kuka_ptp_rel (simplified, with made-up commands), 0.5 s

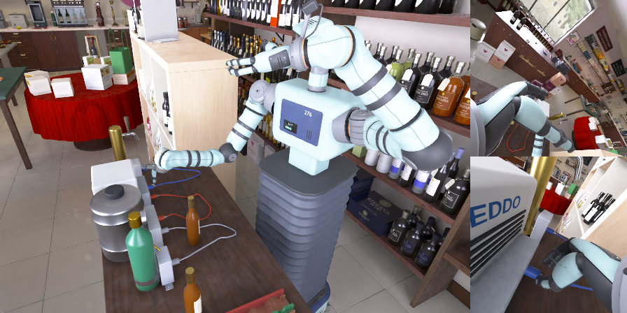R joints 29 9 15 78 3 -120 144, 496 -434 77, 29 -12 -95, -39 -92 -1, 24, tips 12 20 104, 17 57 106, 3 56 106. L joints 89 71 -34 99 138 -66 122, 427 93 698, -17 -99 -4, -90 14 42, 81, tips 13 10 103, 18 -89 104, 3 -89 105. Torso joints 372. Base. Camera 880 605 822, -55 -67 -50, -78 63 2

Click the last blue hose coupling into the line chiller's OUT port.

R: PTP_REL {A1 -0.13, A2 -1.28, A3 3.74, A4 17.13, A5 1.57, A6 -10.41, A7 -4.91}
R: GRIP(45.8)
R: SET_thumb({thumb_x -0.2, thumb_y -8.1, thumb_z 0.0})
R: SET_index({index_x 0.8, index_y 10.0, index_z -0.2})
R: SET_middle({middle_x 0.0, middle_y 9.7, middle_z 0.0})
L: PTP_REL {A1 0.13, A2 -0.04, A3 -0.05, A4 -0.01, A5 -0.04, A6 -0.02, A7 0.10}
